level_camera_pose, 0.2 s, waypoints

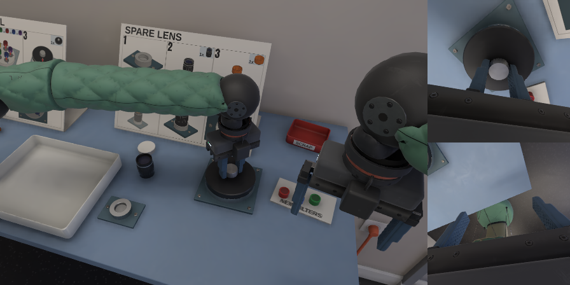R 183 365 224, 0 100 0, 89 0 -46, 110. L 48 526 464, 0 100 0, 90 0 44, 32. Camera 585, 1 69 73, 100 -1 0
R546591306500600500589500454110 L512632366500600500590500544032

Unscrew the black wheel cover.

L512632366500600500559500581000
